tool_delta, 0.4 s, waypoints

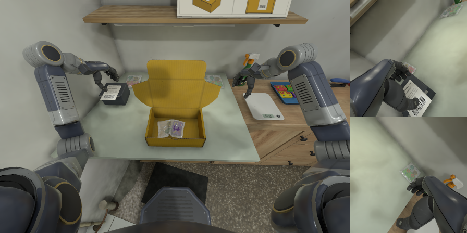R 311 384 466, 0 100 -1, -26 1 97, 74, tips 15 2 124, 21 91 126, 4 91 125, -12 91 122, -27 90 109. L -303 362 481, 6 99 13, -44 14 -89, 57, tips 15 -11 124, 21 -83 125, 4 -83 125, -12 -84 122, -28 -86 109. Base. Camera 511, 0 79 62, 100 0 0

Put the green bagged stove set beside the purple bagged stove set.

R491655528499499534499t500500500m500500500r500500500l500503499 L500500500500500500501t500500500i500500500m500500500r500500500l500500500 B500500500
